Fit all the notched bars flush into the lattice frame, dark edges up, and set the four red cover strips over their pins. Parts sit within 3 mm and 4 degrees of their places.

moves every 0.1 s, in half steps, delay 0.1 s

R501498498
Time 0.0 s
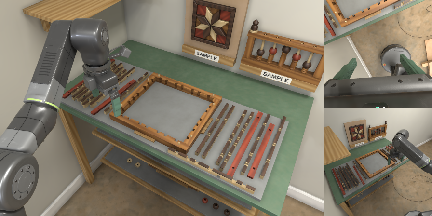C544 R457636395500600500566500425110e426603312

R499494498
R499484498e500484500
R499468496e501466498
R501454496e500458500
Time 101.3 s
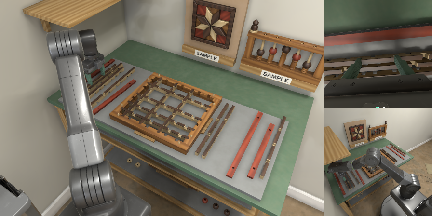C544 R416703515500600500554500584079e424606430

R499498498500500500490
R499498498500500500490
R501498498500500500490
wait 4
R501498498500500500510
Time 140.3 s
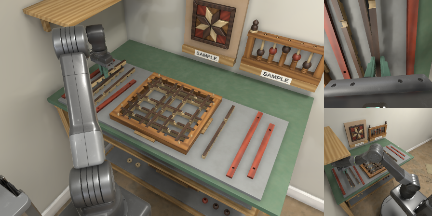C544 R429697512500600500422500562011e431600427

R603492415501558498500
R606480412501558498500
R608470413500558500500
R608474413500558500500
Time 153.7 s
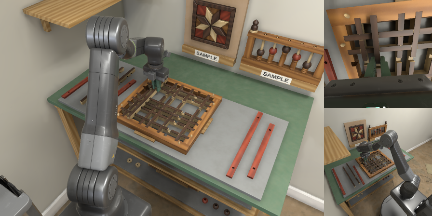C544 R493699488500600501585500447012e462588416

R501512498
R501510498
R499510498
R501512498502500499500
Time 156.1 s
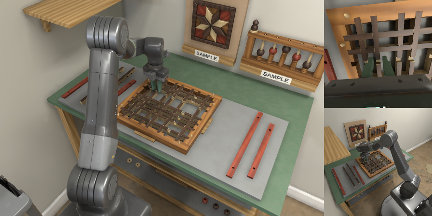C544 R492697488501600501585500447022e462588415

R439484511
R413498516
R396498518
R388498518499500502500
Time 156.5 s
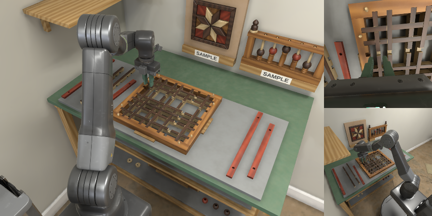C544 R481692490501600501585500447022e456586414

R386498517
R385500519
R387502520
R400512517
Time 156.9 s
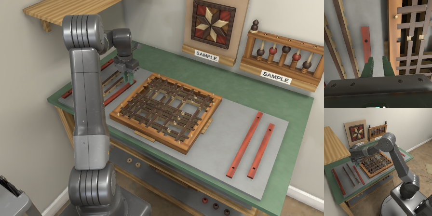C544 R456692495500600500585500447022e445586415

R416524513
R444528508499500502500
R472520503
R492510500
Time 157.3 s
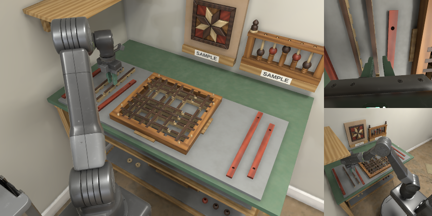C544 R438696498500600500585500447022e436590418

hold
hold
hold
R501510498
R502520499
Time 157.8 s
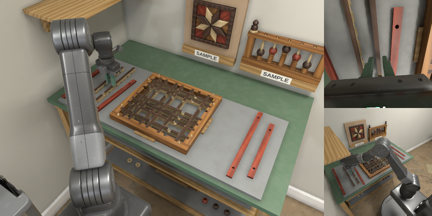C544 R437698499500600500585500447022e435591419

R502526499
R501524498
R501520496
R501514498
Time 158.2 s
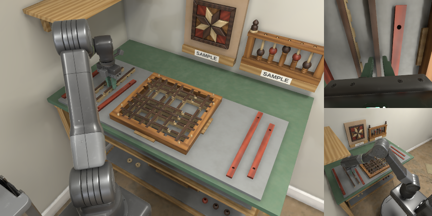C544 R437703499500600500585500447022e435593421

R501506498
hold
hold
R501498498500500500478
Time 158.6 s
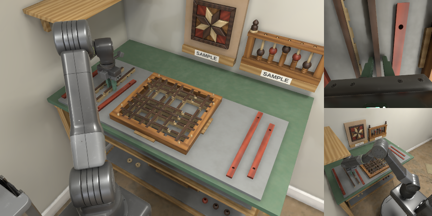C544 R437705499500600500585500447022e435594422

hold
hold
hold
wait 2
R508480494500496500500
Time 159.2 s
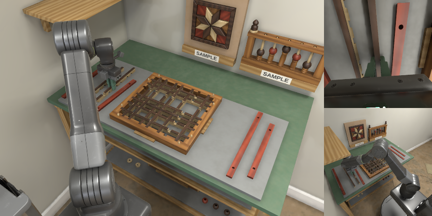C544 R437705499500600500585500447011e435594422

R521460489500488500500
R553436481500472500500
R582428470500454500500
R608444460500440500500
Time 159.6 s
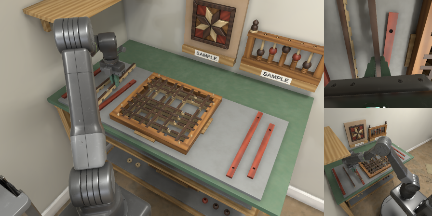C544 R445696496500600500592500460011e438590418

R622472454498430499500
R628490453498426499500
R628496453499426498500
R628498453499426498500
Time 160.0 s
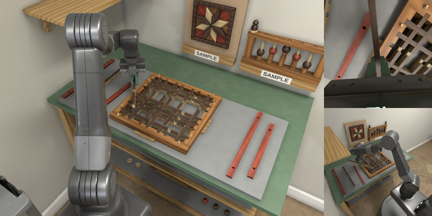C544 R470690487499600499599501510011e450583411

R628498453499426498500
R630498454499426498500
R628500453499428498500
R615510458499434498500
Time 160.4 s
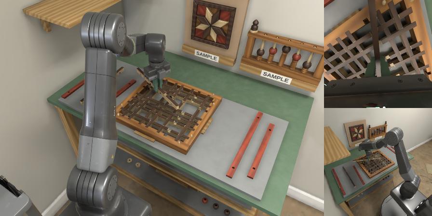C544 R498690477501600498580500560011e462582408

R596518465501444498500
R564520478501462498500
R533516486500480500500
R510510494
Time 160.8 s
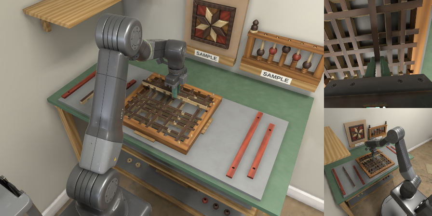C544 R516694471502600499554500584011e471584407

hold
hold
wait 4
R498498499
hold
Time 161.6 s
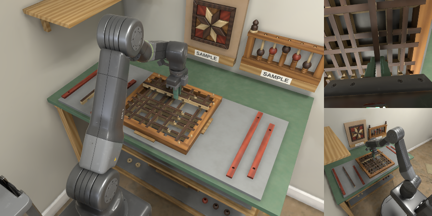C544 R516695471502600499553500585011e472584408

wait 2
R501500498
R501504498
R499508498
R499510498
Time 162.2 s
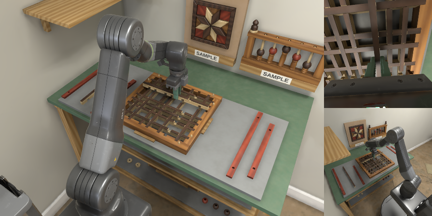C544 R516695471502600499553500585011e472584408

R498508499501498498500
R496504501
R496504501500500500500
R498506499501500502500
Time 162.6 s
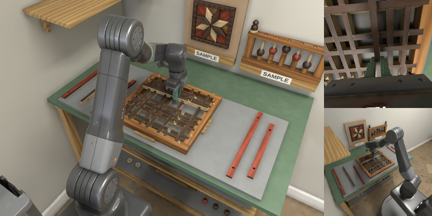C544 R516697471503600499552500585011e472585409

R498508499501500502500
R499508498501500502500
R501510498
R501512498
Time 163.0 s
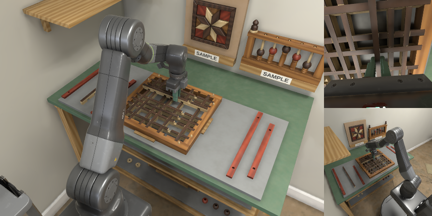C544 R516699471501600500553500585011e473585409

R501510498
R501510498
R501510498
R499510498
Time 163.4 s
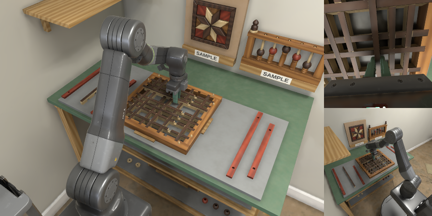C544 R516702471501600500553500585011e474587410

R499506498
hold
hold
R501498498
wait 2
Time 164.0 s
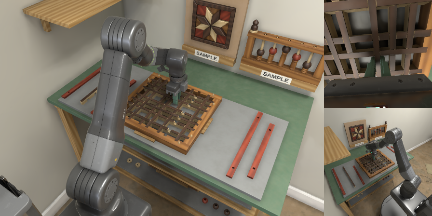C544 R516703471501600500553500585011e474587411

hold
R499498498500500500511
hold
hold
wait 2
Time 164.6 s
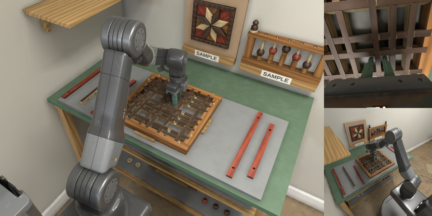C544 R516703471501600500553500585022e474587411

hold
R500484500
R498466499
R494448498500502500500
R488442499500506500500
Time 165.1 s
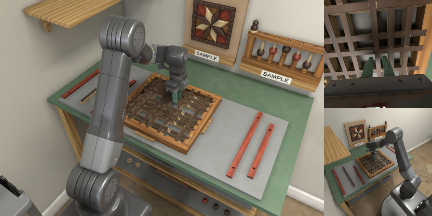C544 R516698471501600500553500585022e473586410

R462458504500516500500
R431482509500528500500
R402498511500542500500
R384500515502552501500
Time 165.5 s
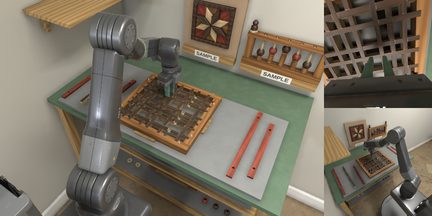C544 R505691472501600499565500576022e468582406

R374498514502554501500
R372498514499556502500
R372498516499556502500
R374500516499556502500
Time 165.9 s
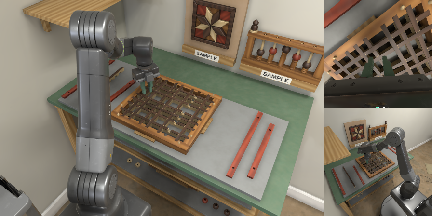C544 R479691476501600499590500544022e456579404

R372500516502556501500
R372498514502556501500
R372498514501556502500
R374498516499556502500
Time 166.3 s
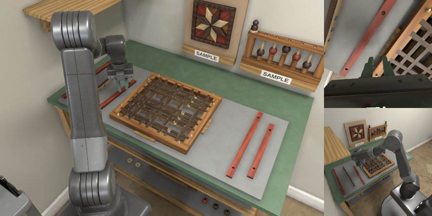C544 R451691480501600500600499505022e444579405

R374500516499556502500
R376502515502556501500
R389512514502550501500
R406524510499542502500
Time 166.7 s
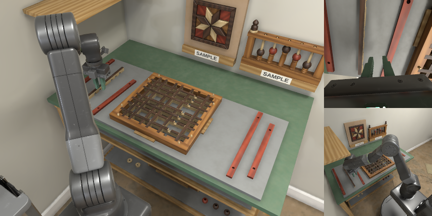C544 R424692484501600500594499465022e432582407

R440526507499528502500
R470522503501516502500
R490512499
hold
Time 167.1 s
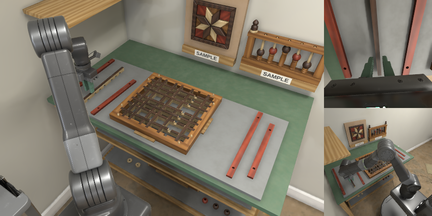C544 R413698486500600500585500448022e425586410

R501498498500500500500
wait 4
R503498497
hold
hold
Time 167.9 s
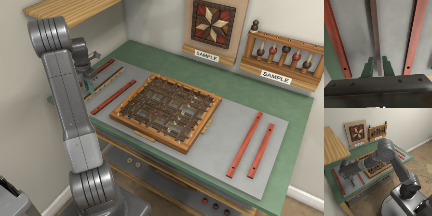C544 R413698486500600500585500448022e425586410

hold
R501508496
R501518496
R501526496
R501526498
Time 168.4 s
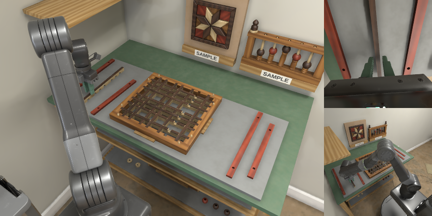C544 R413700485500600500585500448022e424587411

R501520498
R501514498
hold
hold
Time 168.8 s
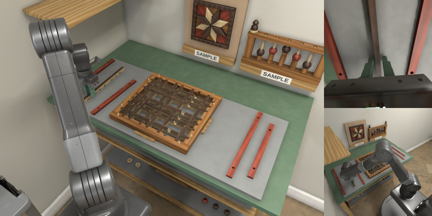C544 R413704485500600500585500448022e424589413

R501498498502500501478
hold
R501498498500500500500
hold
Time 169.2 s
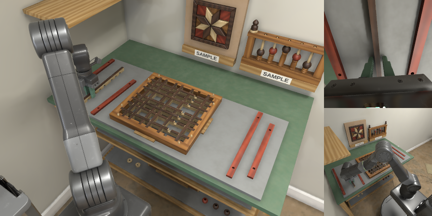C544 R413705485500600500585500448022e424589413

hold
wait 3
R510480494
R520460487
R547436471
